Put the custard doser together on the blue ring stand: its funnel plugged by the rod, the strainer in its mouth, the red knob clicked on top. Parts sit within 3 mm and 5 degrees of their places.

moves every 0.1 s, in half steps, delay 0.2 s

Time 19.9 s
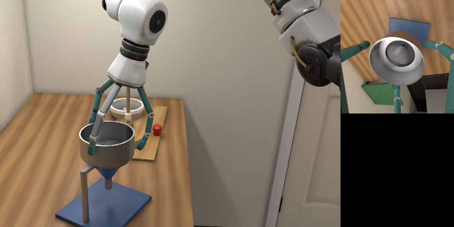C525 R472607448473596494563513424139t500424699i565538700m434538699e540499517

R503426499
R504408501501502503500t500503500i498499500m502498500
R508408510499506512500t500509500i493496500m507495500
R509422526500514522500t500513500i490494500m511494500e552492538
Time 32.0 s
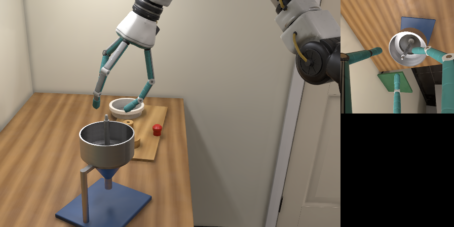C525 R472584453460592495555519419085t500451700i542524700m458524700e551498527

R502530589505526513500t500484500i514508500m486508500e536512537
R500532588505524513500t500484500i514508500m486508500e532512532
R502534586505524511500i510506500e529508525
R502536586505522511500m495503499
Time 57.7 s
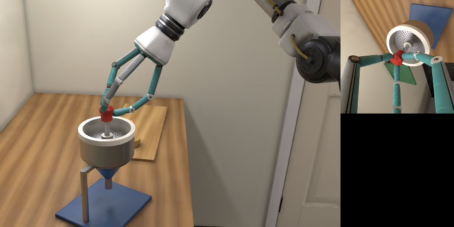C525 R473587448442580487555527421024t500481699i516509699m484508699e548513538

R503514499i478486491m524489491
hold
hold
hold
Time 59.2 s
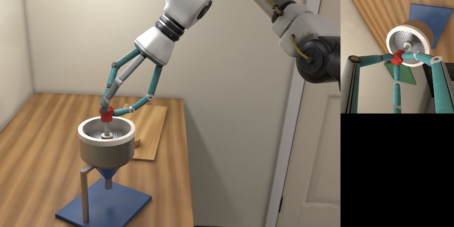C525 R473587448442580487555527421023t500482698i516509699m485508699e548514538

Rt500499500i501501500m499500500
Rt500499500i501501500m499501500
Rt500498499i501501499m499501499
Rt500498500i502501500m498501500
Rt500493500i506503500m493505500
Rt500494501
Rt500496501
Ri502501501
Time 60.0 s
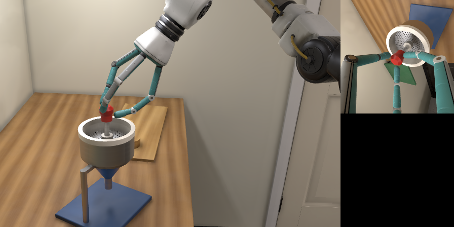C525 R473588448442580487555527421038t500474698i522512699m478512699e548514538

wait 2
R504476498t500494500i505503500m495503500
R504454498t500488500i509506499m490506500
R508424498t500484500i513508499m487508500
R520410502t500486500i513507500m488507500
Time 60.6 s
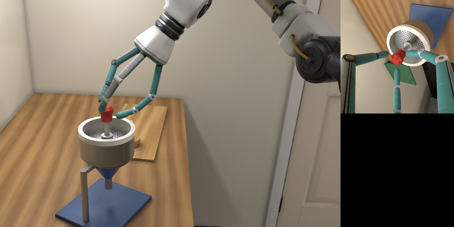C525 R473586448442580487555527421051t500468699i528516700m472516699e549513538

R550412508
R583428513i504502500m496502500
R596450515
R592470515
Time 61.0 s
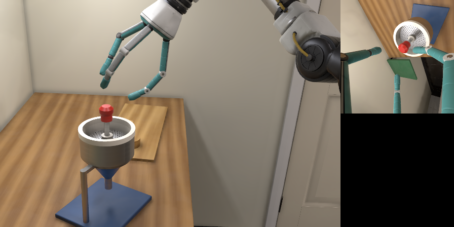C525 R478572449442580487555527421083t500452699i542524700m459524699e554510539

R573484511
R553490507
R532494503
hold
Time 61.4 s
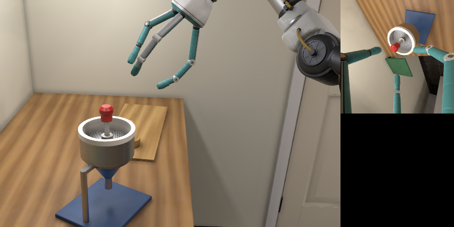C525 R492567451441580487555527421085t500451699i543524699m458524699e562511545

hold
hold
hold
hold
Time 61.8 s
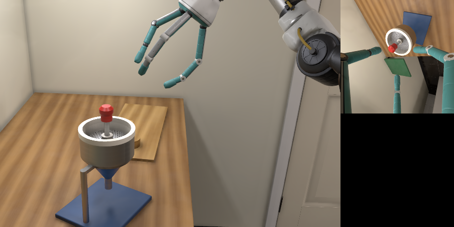C525 R495566452442580487555527421085t500451699i543524699m458524699e564511546

hold
hold
hold
hold
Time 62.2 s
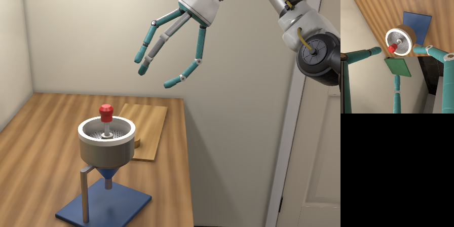C525 R495566452442580487555527421085t500451699i543524699m458524699e564511546

hold
hold
hold
hold
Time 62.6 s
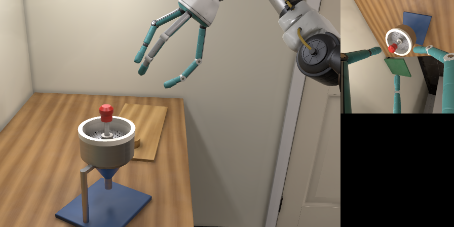C525 R495566452442580487555527421085t500451699i543524699m458524699e563511546

done
